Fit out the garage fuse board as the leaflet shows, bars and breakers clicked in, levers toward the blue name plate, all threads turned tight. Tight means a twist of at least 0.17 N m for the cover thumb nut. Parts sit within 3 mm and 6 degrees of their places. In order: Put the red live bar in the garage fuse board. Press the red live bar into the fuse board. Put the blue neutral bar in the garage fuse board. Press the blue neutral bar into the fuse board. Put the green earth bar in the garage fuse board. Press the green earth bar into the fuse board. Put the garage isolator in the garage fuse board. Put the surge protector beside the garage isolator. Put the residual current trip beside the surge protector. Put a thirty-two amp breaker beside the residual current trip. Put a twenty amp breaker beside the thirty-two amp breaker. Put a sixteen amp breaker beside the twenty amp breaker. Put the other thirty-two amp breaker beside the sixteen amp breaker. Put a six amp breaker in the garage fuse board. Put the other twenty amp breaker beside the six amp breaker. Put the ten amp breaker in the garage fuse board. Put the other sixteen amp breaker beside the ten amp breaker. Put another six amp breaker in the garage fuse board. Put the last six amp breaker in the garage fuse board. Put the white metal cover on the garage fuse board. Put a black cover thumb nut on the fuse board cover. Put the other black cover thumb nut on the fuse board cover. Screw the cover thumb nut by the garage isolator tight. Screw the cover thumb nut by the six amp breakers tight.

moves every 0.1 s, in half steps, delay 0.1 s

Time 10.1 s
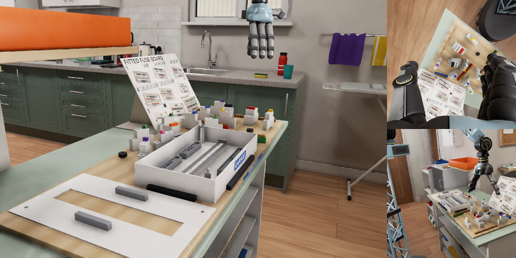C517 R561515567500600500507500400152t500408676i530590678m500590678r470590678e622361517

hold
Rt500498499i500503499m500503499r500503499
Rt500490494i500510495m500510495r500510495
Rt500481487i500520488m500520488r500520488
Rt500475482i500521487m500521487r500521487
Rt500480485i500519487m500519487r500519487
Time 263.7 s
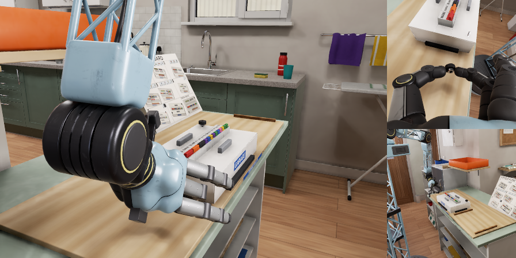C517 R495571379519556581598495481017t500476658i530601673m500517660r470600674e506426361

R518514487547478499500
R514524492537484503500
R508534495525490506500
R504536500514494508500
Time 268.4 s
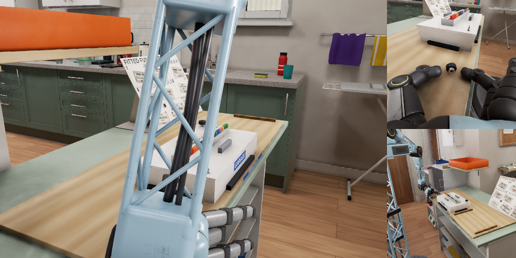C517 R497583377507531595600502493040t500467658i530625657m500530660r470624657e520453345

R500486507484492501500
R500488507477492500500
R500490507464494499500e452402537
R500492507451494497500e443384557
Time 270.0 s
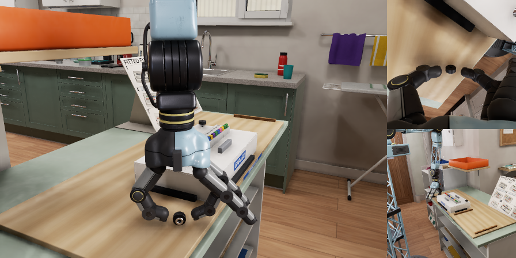C517 R498582378505599490600495504040t500467658i530624657m500530660r470624657e498400412

R500504500463500497500
R498504501470502497500
R499504506477502498500
R499502506486500500500
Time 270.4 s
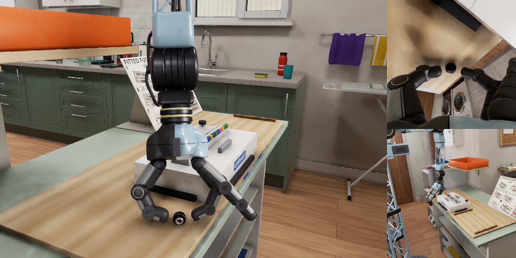C517 R498582377507594467600494504040t500467658i530624657m500530660r470624657e498402413

R498502501493500500500
hold
hold
hold
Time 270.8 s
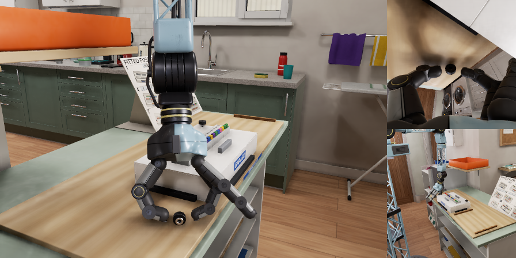C517 R498582378507592463600494504040t500467658i530624657m500530660r470624657e499403414

hold
hold
R500504500
R498506501500498500500
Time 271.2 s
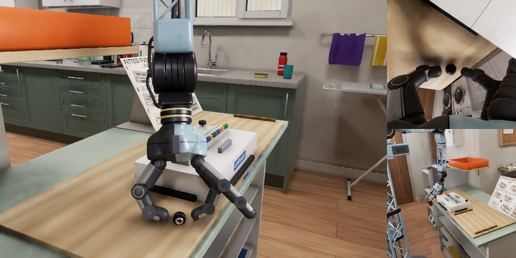C517 R498582378507592463600494504040t500467658i530624657m500530660r470624657e499403414

R498508501
R499508498
hold
hold
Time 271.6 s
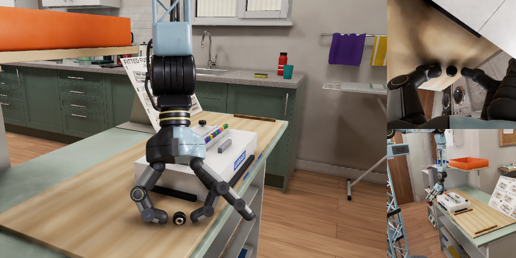C517 R497584378507592463600494505040t500467657i530624657m500530660r470624657e498404413

Rt500500501
hold
hold
Rt500505501m500496500
R503502501m500495500
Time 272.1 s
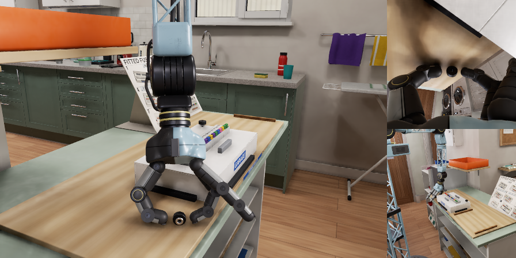C517 R497584378507592463600495505040t500467657i530624657m500530660r470624657e498404414

R503502501t500505500m500495500
Rt500504500m500495500
Rm500495500
Rt500503500m500495500
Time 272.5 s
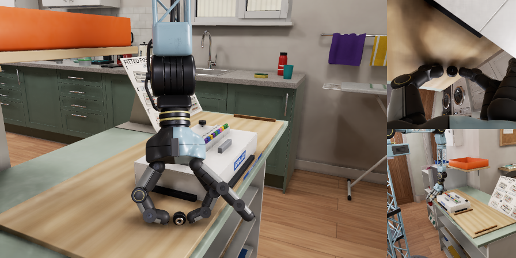C517 R497584378507592463600495505029t500472658i530624657m500524660r470624657e498404414

Rt500503500m500495500
Rt500504500m500495500
Rt500504500m500495500
Rt500501500m500499500
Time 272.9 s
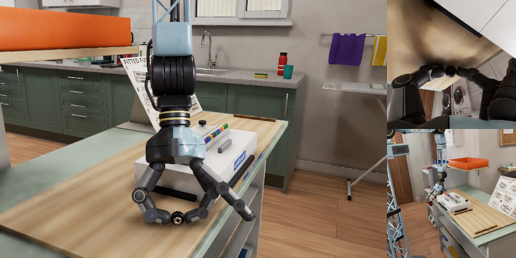C517 R497584378507592463600495505022t500474658i530624657m500519660r470624657e498404413

Rt500501499i500499501m500497498r500499501
Rt500502498i500494505m500494496r500494505
Rt500504498i500493506m500492496r500493506
Rt500503499i500492506m500494497r500492506
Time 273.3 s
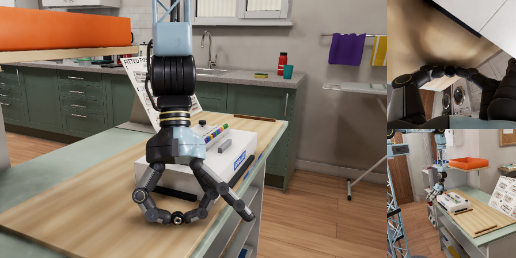C517 R497584378507592463600494505020t500474657i530621660m500518660r470621660e498404413

Ri500492506m500496499r500492506
Rt500502500i500492506m500497499r500492506
Ri500492505r500492505
Ri500493504
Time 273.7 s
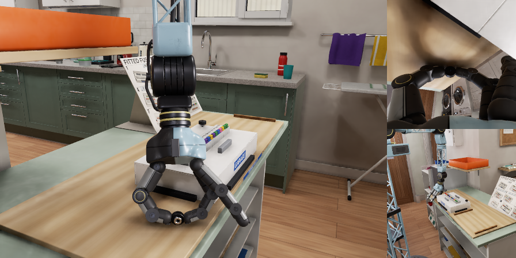C517 R497584378507592463600494505020t500475657i530612667m500518660r470612667e498404413

Ri500495503m500496498r500496502
Ri500497502r500497502
Ri500499501r500499501
R500500500t500503500i500499501m500495498r500499501
R500494500t500503499i500497502m500494497r500496502
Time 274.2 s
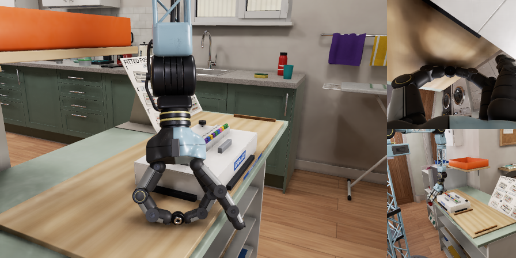C517 R497584378507592463600494505020t500475657i530605671m500518660r470606671e498404413

R500486500i500495503m500495498r500495503
R500476500503504501500t500502499i500498501m500496498r500498501
R498470501506506501500t500502500i500501499r500502499
R496464500513512501500i500504498r500504498
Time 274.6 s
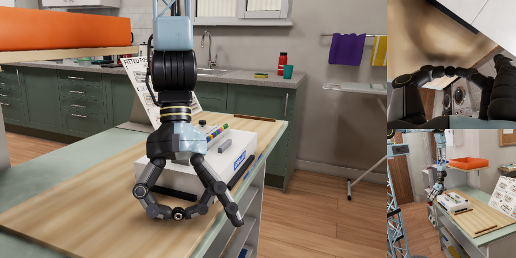C517 R497580378506593464600495503020t500475657i530602673m500518660r470603673e499400415

R500464500519518500500i500504498e508460540
R509472499521516496500r500502498e514484579
R508482502518512496500r500500499e521510609
R497486502517510501500e519516592
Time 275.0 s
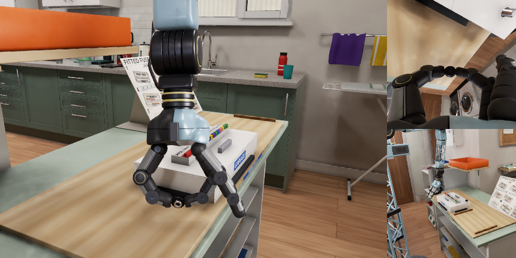C517 R498574378505597476599493492020t500475658i530606671m500517660r470605671e501396428

R491490501517510504500r500501500e509508541
R495490496515510502500t500503499i500499500m500495498r500500501e499496494
R500492496514510500500t500502499m500496498e496492482
R500490500523512500500m500497499e490486454
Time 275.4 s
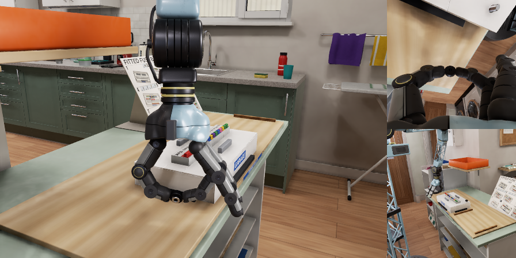C517 R497572378502599487599496484019t500475658i530605671m500517660r470606671e502397432

R500486504538518497500i500501500e484482413
R501482502551520494500r500500499e480482381
R504482502559516492500t500503499i500499501m500495498e482496370
R505480508561508488500i500497501r500497501
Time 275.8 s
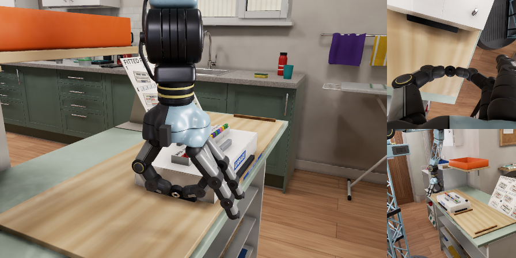C517 R497569380505599516596500472019t500475658i530606671m500517660r470605671e499394413

R511480517560498484500t500504498i500496502m500494497r500494503
R513476520559490482500i500495503m500493497
R515476521558482480500i500493503m500492496r500494503e502542390
R515478524558478483500t500504498r500495503e507552390
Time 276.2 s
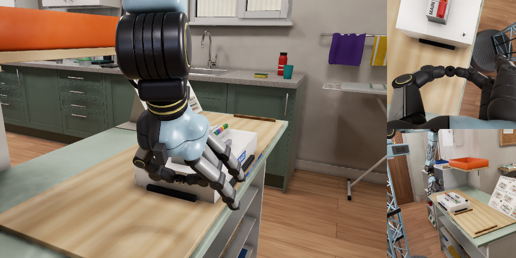C517 R499564385513584553598499478019t500475657i530600674m500517660r470599674e498399392

R517480532559476485500t500505498i500496502m500492496
R523480537558478487500i500498501
R529484543554480492500
R533488550548484498500
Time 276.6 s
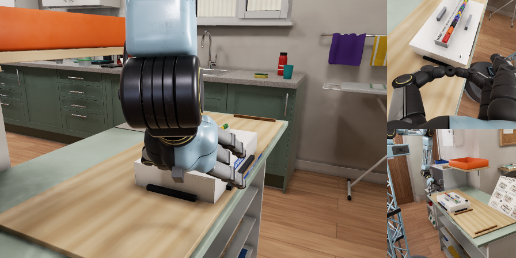C517 R503560393509558581600496492018t500475657i530595676m500517660r470596676e501409372

R538496557539490502500e517556444
R536502553528496504500e511550472
R530508545521498503500t500504499m500493497r500499500
R522512531515500502500
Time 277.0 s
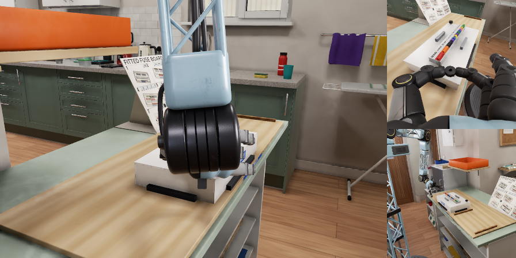C517 R510560404504540592600499496018t500475657i530595676m500517660r470595676e504419364

R513514518t500502500i500503499m500496499r500503499
R507512507i500507497r500507497
Rt500503499i500508496r500508496
Ri500507496r500507496
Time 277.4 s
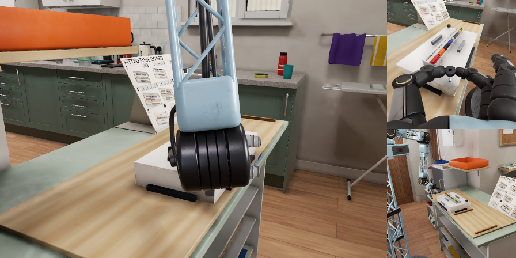C517 R512561406504536593600500496019t500475658i530601674m500517661r470600674e504423363

R500500500
Ri500504498r500504498
hold
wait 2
R501510497503500501500
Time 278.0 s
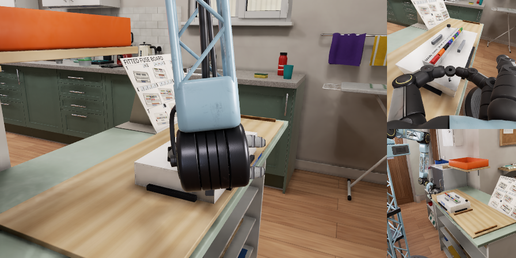C517 R512562406504536593600500496019t500475658i530607670m500517661r470607670e504423363

R500518496504500502500
R501524497504500502500
R499522498
R500520500
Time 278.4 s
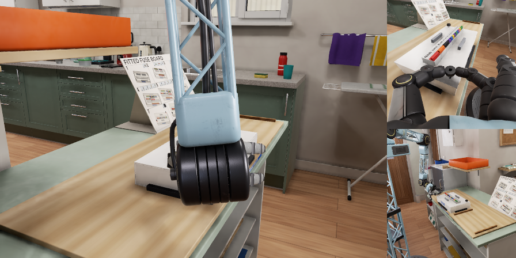C517 R512566405504534594600501496019t500475658i530607670m500517661r470607670e506428362

R500516500
R501510502
hold
Rm500495497
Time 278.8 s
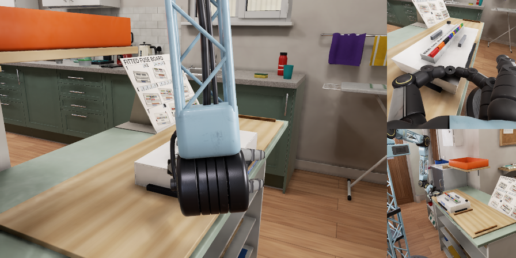C517 R512568405504534594600501496019t500475658i530607670m500517661r470607670e506430361

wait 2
R500502500t500501500m500498499
Rt500500501m500500501
Rt500499500
R500496500m500501500
R501484502t500499499m500501499
R501470502t500498499m500502499e493472507
R500458500t500494500i500501499m500505500r500501499
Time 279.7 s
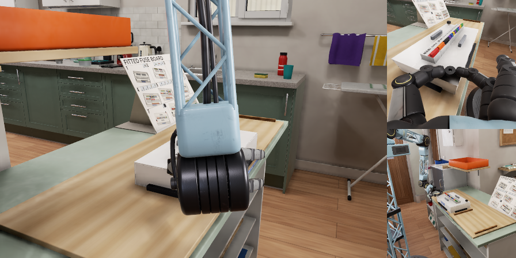C517 R512566405504534594600501496022t500474658i530607670m500519661r470607670e506427362

R500454500t500492500i500509494m500510500r500509494
R499468498t500494500i500513491m500509500r500513491
R500486500t500498500i500513490r500513490
Rt500501500i500509493r500509493
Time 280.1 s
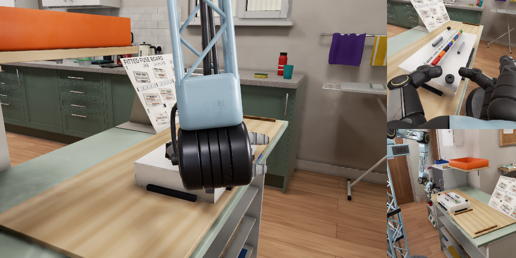C517 R512559405503534594600501496038t500467658i530617664m500528661r470617664e505421362

Ri500505495r500506495
Ri500503497
hold
Rr500502498
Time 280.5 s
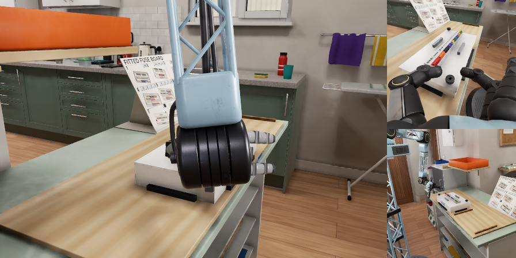C517 R512559405504534594600501496038t500468658i530623658m500529661r470623659e505421362

Rt500498503i500499501m500503502r500501499
Rt500487513i500491508m500515512r500494505
Rt500465520i500479515m500537519r500483512
Rt500451516i500472518m500546515r500475516
Rt500457506i500476513m500538505r500481510
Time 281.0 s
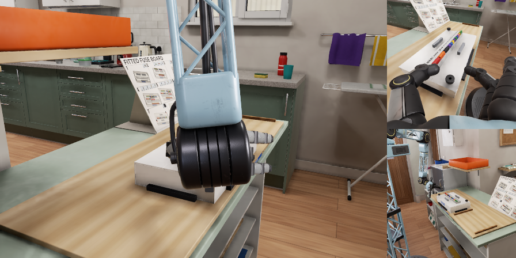C517 R512559405504534594600501496087t500446675i530610668m500556678r470609670e505421362

Rt500475500i500485507
Rt500485497m500513498r500499499
Ri500498501r500497500
hold
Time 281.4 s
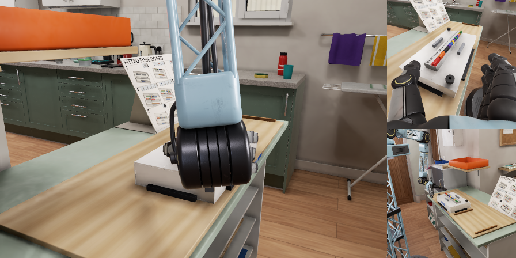C517 R512559405504534594600501496152t500410677i530591678m500588679r470594677e505421362

R500496500t500502499i500496500m500495500r500494501
R500486500499500498500t500507500i500493500m500491500r500493501
R500480500492498495500t500509500i500491500m500489500r500491500
R500478500484494489500t500510500i500490500m500490500r500490500
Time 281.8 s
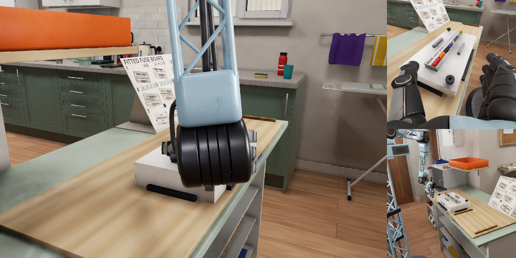C517 R512557405504535594600500496147t500413677i530585678m500583679r470585679e504418363

R500482500471490480500t500509499i500490499m500490499r500490499
R501486502461486472500t500508499i500490499m500490499r500490499
R498490504451480467500t500507500i500490500m500490500r500490500e479406595
R498490504442472463500t500506500i500490500m500490500r500489500e483398624
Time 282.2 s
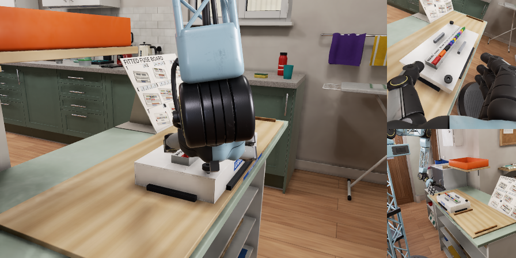C517 R512554405503553585599486506122t500424676i530571678m500569678r470571678e501402374

R500490504437466464500t500507499i500489500m500489500r500489500e490394636
R500492504434460466500t500508499i500489500m500489500r500489500e501400645
R500492504435456472500t500509500i500489500m500489500r500489500e510410645
R500494504436456476500t500509500i500489500m500489500r500489500e519424644
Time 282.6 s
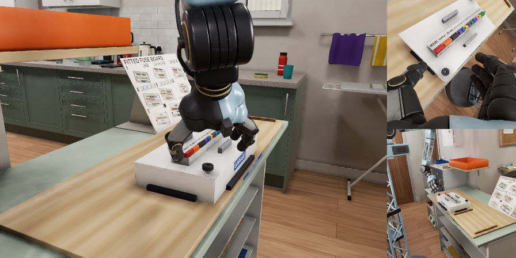C517 R511554405502583556588472539101t500432676i530558678m500556678r470558678e500383401

R500494504442458482500t500510500i500488500m500488500r500489500e524440641
R499494506448460488500t500510500i500488500m500488500r500488500
R500498504453464492500t500510500i500488500m500488500r500488500
R500502504459470495500t500510500i500489500m500489500r500488500
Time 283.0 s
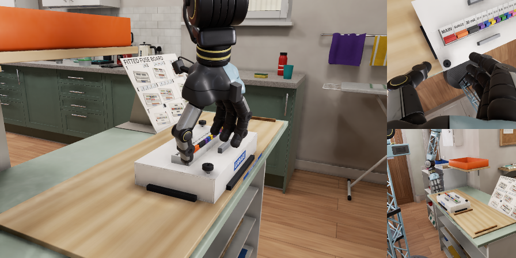C517 R511553404500598522569484571077t500442676i530544678m500542678r470544678e505374425

R500512504468476498500t500510500i500489500m500489500r500489500
R499526503477482500500t500511500i500489500m500495500r500489500
R499532503484490501500t500512500i500495500m500495500r500495500
R498528501t500512500i500495500m500496500r500495500
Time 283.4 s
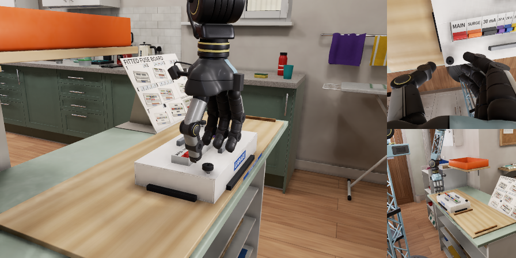C517 R512556404500600502556498583054t500454676i530531678m500532678r470531678e508377438

R500518500t500512500
R500508500500500500500t500501500i500499500m500499500r500499500
Rt500503499i500497500m500497500r500497500
Rt500502500i500499500m500499500r500499500
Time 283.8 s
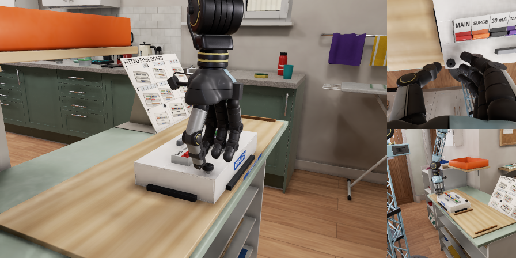C517 R511559404500600500556500583041t500464676i530528678m500528678r470528678e507379439

R500500500t500505500
Rt500505500i500501500r500501500
Rt500501500
Rt500503499i500499500m500499500r500499500
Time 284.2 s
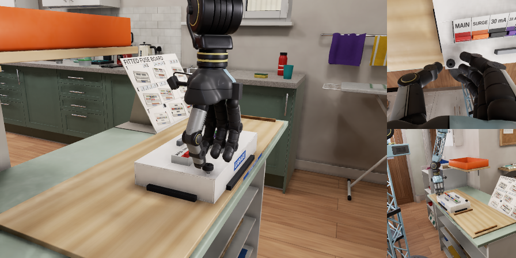C517 R511559404500600500556500583035t500469676i530527678m500527678r470527678e507379440

Rt500501500i500501500m500501500r500501500
R500502500t500503500i500499500m500498500r500499500
R501512497t500501500i500499500m500499500r500499500
R500522496t500503500i500495500m500495500r500495500
R500526496t500506500m500495500e495530503
R499522498500504500500t500509500i500495500m500495500r500495500e499524513
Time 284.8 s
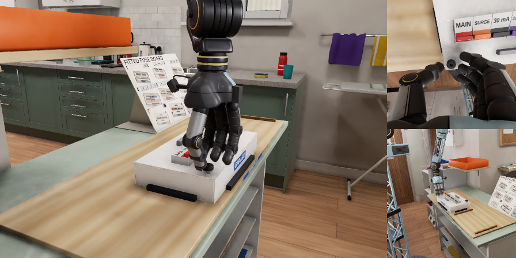C517 R511562404500600500556500583030t500471676i530525678m500524678r470525678e507383440

R500512500500522500500t500504500i500495500m500495500r500495500e505522527
R501504502500548500500t500504500i500495500m500500499r500496500e515526550
R500502500500580500500t500506498i500497499m500496499r500497499
R499502503498604501500t500517493i500493497m500491497r500493497e539546603
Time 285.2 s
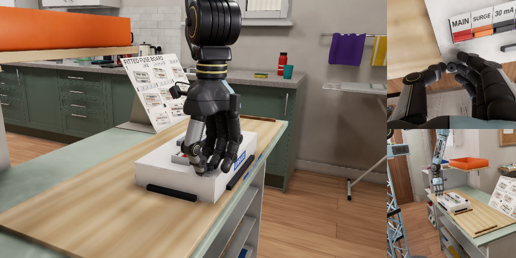C517 R511564404501600501572499569021t500477676i530519678m500521678r470519678e509388448

R499500503498614501500t500525488i500489495m500485495r500488495e549554616
R502500503498614501500t500522490i500492496m500486495r500491496
R503500505501612502500t500521491i500494498m500484495r500494498e551564593
R505500504501610502500t500518493i500499501r500499501
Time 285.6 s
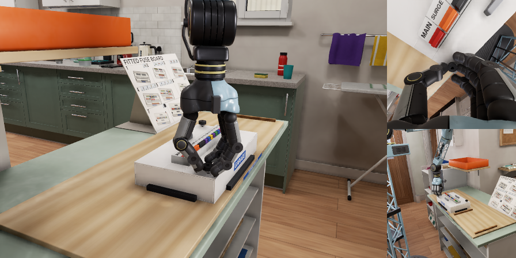C517 R510564404501600500600499498017t500481674i530509673m500522678r470509673e518399468

R507500503501608502500t500516493m500484495e554566582
R507500503498606501500t500515494i500502501m500485495r500502501
R506500501498604501500t500511496i500503501m500488497r500503501e555564565
R506500501501602502500t500509497i500504501m500489497r500504501e556568559
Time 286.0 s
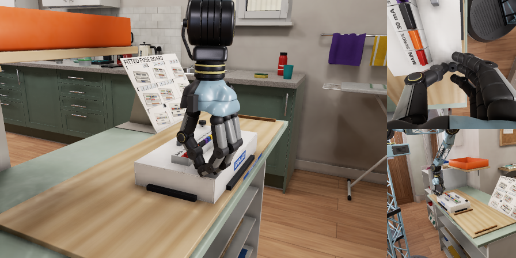C517 R510564404501600500572499430018t500482674i530510675m500522678r470509675e528411483

R507500500501602502500t500507497i500504501m500490497r500504501
R507500500501604502500t500506498i500503501m500489497r500503501e557568549
R504500500501604502500e557574542
R504502500501604502500t500507498i500500501m500488497r500500501
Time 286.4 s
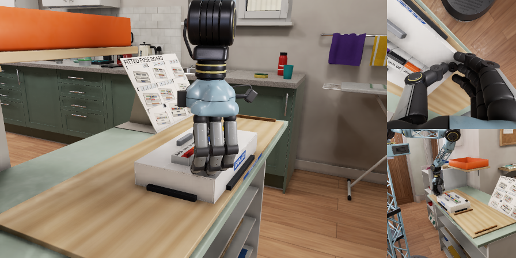C517 R511564404501600500508500400018t500481675i530514676m500522679r470513676e540426492

R504502500501602502500e558574532
R504502500500602500500
R504500500500604500500t500506498m500490497e561578523
R503502501501600502500t500503499i500502501m500491498r500502501e560578517
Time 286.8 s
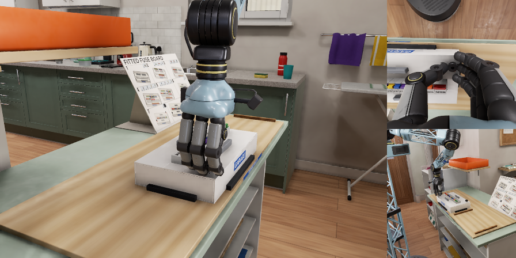C517 R511564404501600500440500420018t500481675i530514676m500523679r470513677e551440498

R503502501501590502500t500501500m500492498
R502502499501582502500i500503501m500492498r500503501
R502502499501578502500t500500499m500493498e517524501
R502502499501576502500t500500499i500502500r500502500e494496499
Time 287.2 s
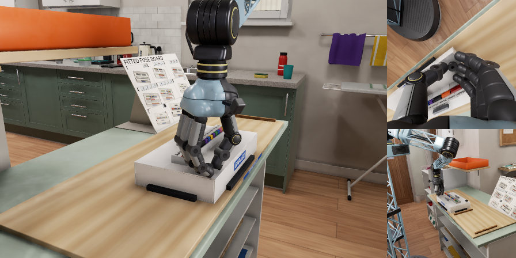C517 R511564404501600500405500470019t500480676i530516677m500522679r470515678e559451500

R502502499501576502500r500502500e493492500
R503502501500576500500t500502500m500492498r500501500e497498499
R503500501500576500500t500505499i500499500m500491498r500499500e503504501
R501500502500576500500t500509497i500496499m500489497r500496499e500500500
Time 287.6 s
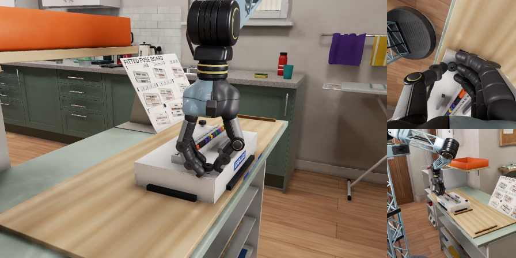C517 R511564404500600500403500523020t500479676i530517677m500522679r470517678e559450500

R500502500500576500500t500510497e497498499
R500502500500576500500t500508497m500491497e489486497
R501502502500576500500t500506498i500501500r500500499e497496499
R501500502501576502500t500503499m500493498r500502501e504508500
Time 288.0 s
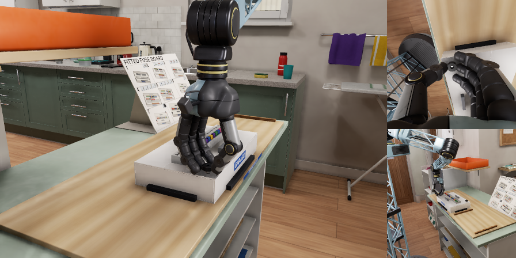C517 R511564403500600500428501570018t500480676i530514677m500521679r470514677e558449499

R501502502501570502500t500503499i500503501e507512500
R501502502500562500500e499502498
R500502500500542500500e494494499
hold
